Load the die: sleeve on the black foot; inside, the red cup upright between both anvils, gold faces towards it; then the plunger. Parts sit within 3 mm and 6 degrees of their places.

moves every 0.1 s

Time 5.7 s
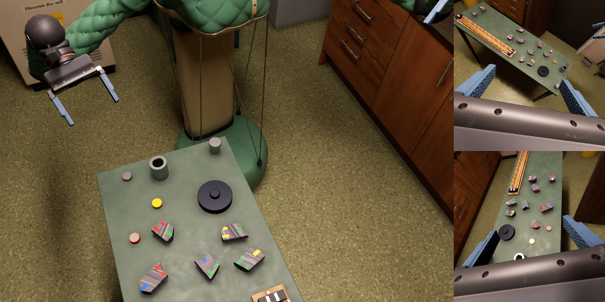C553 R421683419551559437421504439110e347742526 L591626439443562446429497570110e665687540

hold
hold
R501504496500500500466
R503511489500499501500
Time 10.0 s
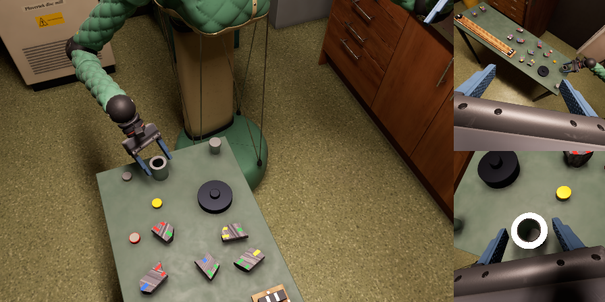C553 R448767438549574454431500427076e360757569 L592626440443562446429497570110e665686540

hold
R500499501500500500468
hold
hold
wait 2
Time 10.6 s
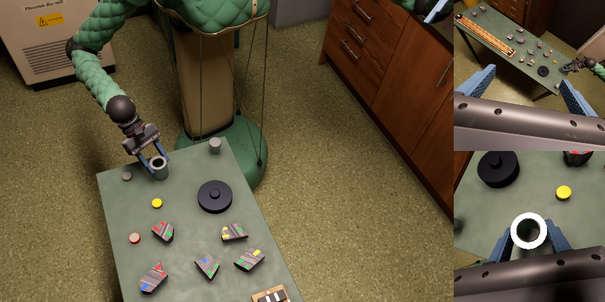C553 R448768437549574454431500427053e360757569 L591626439443562446429497570110e665686540

hold
R501494501
R501488501
R505480499
R512473495499501500500
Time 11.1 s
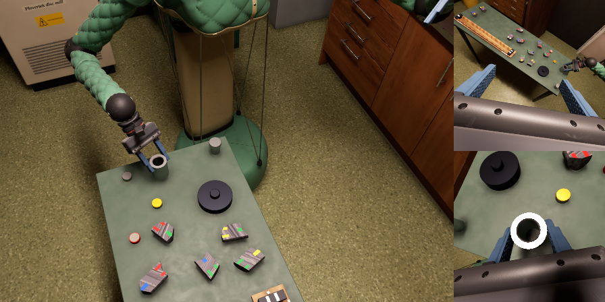C553 R449764437549574454431500427053e359757567 L591626439443562446429497570110e665686540

R522470490499502500500
R534474485499502500500
R541481481500502500500
R544487479500502499500
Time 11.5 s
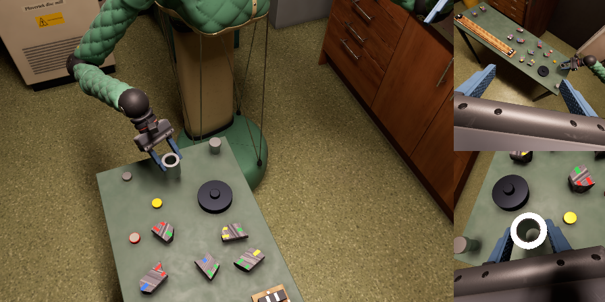C553 R462755430547575453429500430053e364762549 L592626440443562446429497570110e665686540

R544491479499502499500
R544494480499503499500
R541494481e538518457
R539496483500502500500 L500498503
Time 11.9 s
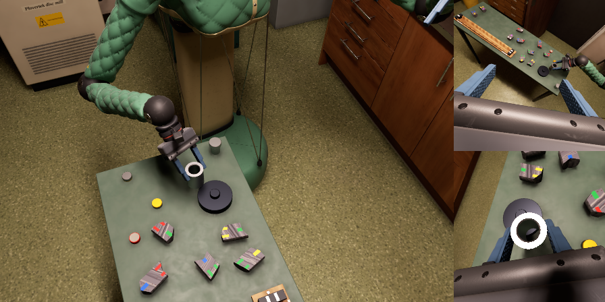C553 R480754421545574451426500432053e378770530 L592626439443562446429497570110e665686540

R532498486
R526499489
R518501493499501499500
R510502497
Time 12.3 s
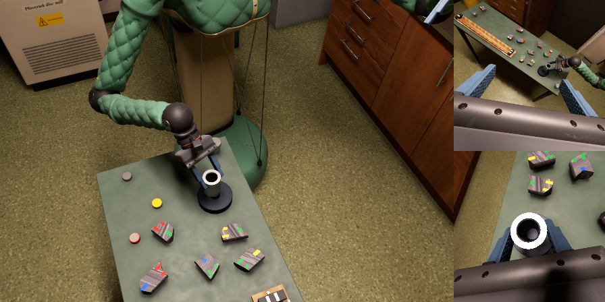C553 R492755415544574450425500434053e388773521 L592626439443562446429497570110e665686540

R505502500
hold
hold
hold
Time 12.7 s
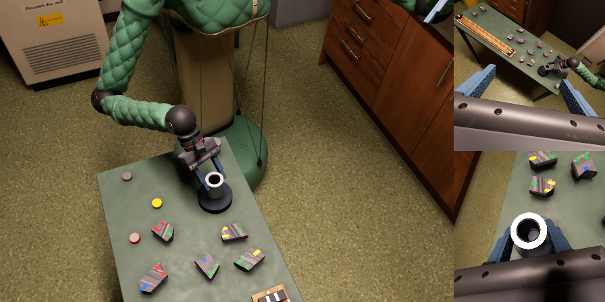C553 R493756414544574450425500434053e389774521 L591626439443562446429497570110e665686540

R500498501
R499500501
R499501501
R499501502
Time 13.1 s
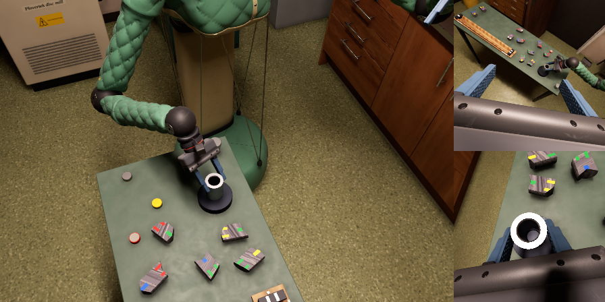C553 R493758414544574449425500434053e389774521 L592626439443562446429497570110e665686540

R500501502
R500502502
R500502502
R500502502
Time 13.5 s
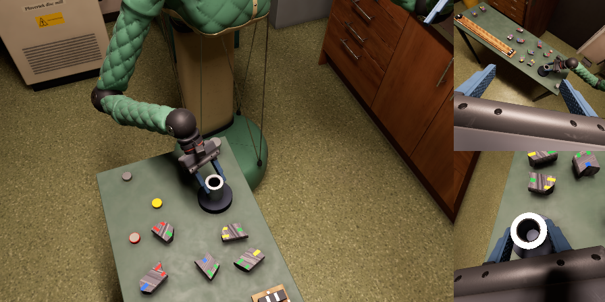C553 R493760414545574450425500434053e389774523 L592626439443562446429497570110e665686540

R500501502
R500501502
R499500502
hold
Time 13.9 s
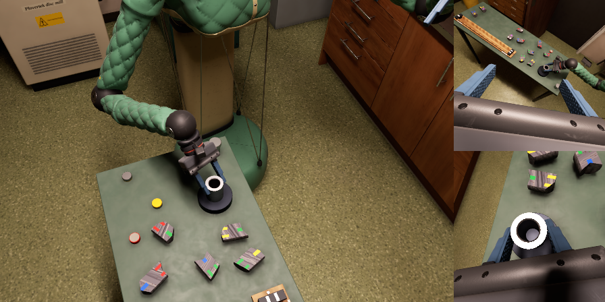C553 R493761414545574450425500434053e388774524 L592626439443562446429497570110e665686540

hold
hold
R500498501500500501521
hold
hold
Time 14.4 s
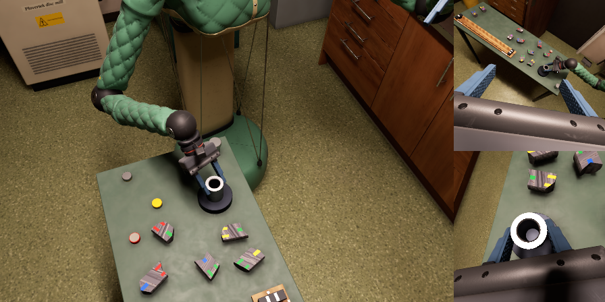C553 R493761414544574450425500434059e388774523 L591626439443562446429497570110e665686540

hold
hold
hold
R500495501
R500488501
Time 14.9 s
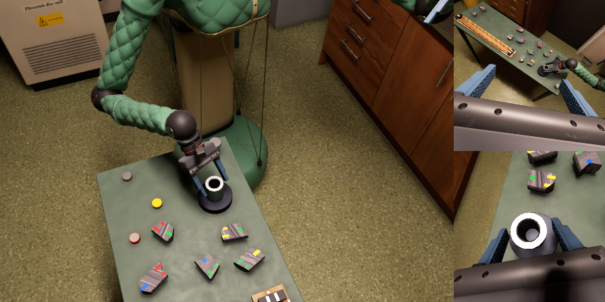C553 R493761414544574450425500434074e388774523 L592626439443562446429497570110e665686540

R500480501
R499473501
R491474501e501497487
R479481500500501499500e493495497
